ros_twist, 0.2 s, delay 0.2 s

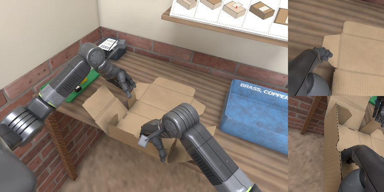R 501 -77 26, -7 -13 -99, 56 82 -15, 96, tips 16 -8 123, 21 106 124, 4 107 125, -13 107 121, -28 104 102. L 677 77 80, -15 -69 -71, -86 -27 44, 96, tips 15 26 115, 21 -118 116, 4 -120 118, -13 -120 113, -29 -116 93. Base. Camera 124 -168 614, 69 24 -68, 37 -93 4

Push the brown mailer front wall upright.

right_twist: {linear: {x: 0.000, y: 0.000, z: 0.000}, angular: {x: 0.00, y: 0.00, z: 0.00}}
right_gripper: {position: 0.096}
right_thumb: {thumb_x: 0.000, thumb_y: 0.000, thumb_z: 0.000}
right_index: {index_x: 0.000, index_y: 0.000, index_z: 0.000}
right_middle: {middle_x: 0.000, middle_y: 0.000, middle_z: 0.000}
right_ring: {ring_x: 0.000, ring_y: 0.000, ring_z: 0.000}
right_little: {little_x: 0.000, little_y: 0.000, little_z: 0.000}
left_twist: {linear: {x: -0.033, y: -0.024, z: -0.014}, angular: {x: 0.00, y: 0.00, z: 0.00}}
left_gripper: {position: 0.096}
left_thumb: {thumb_x: 0.001, thumb_y: -0.014, thumb_z: 0.010}
left_index: {index_x: 0.000, index_y: 0.011, index_z: 0.007}
left_middle: {middle_x: 0.000, middle_y: 0.012, middle_z: 0.004}
left_ring: {ring_x: 0.000, ring_y: 0.010, ring_z: 0.005}
left_little: {little_x: -0.003, little_y: 0.005, little_z: 0.004}
cmd_vel: {linear: {x: 0.000, y: 0.000}, angular: {z: 0.00}}
